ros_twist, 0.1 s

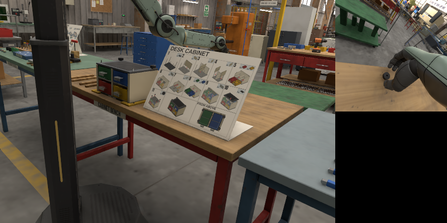R 806 125 903, 5 0 -100, 100 -2 5, 44, tips 19 24 149, 31 87 150, 8 88 150, -13 48 80. Base. Camera -27 -1121 1233, 32 88 -34, 95 -32 6

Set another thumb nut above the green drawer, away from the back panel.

twist: {linear: {x: 0.003, y: 0.008, z: -0.085}, angular: {x: 0.00, y: 0.00, z: 0.00}}
gripper: {position: 0.044}
thumb: {thumb_x: 0.000, thumb_y: 0.000, thumb_z: 0.000}
index: {index_x: 0.000, index_y: 0.000, index_z: 0.000}
middle: {middle_x: 0.000, middle_y: 0.000, middle_z: 0.000}
ring: {ring_x: 0.000, ring_y: 0.000, ring_z: 0.000}
cmd_vel: {linear: {x: 0.000, y: 0.000}, angular: {z: 0.00}}
